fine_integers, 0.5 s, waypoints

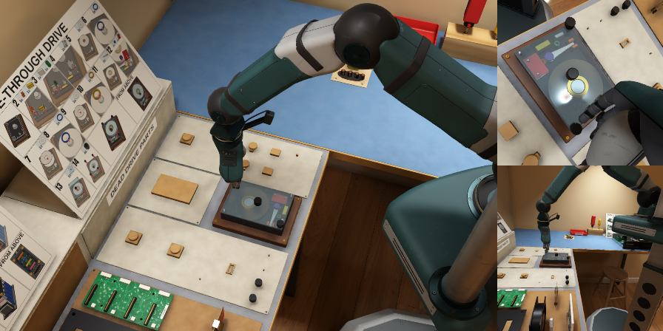R 460 372 86, 55 -26 -80, -72 34 -60, 48, tips 15 3 124, 15 90 125, 6 44 74. Base. Camera -340 606 1145, 59 -19 -79, -31 -95 0
46038,37247,8576,-14386,22756,-7603,4835,1498,337,12401,1540,8991,12539,620,4355,7430,0,0,0

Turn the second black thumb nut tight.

45919,38553,8616,-22420,12016,-4042,4816,1502,313,12402,1546,8992,12537,622,4371,7374,-15,0,7
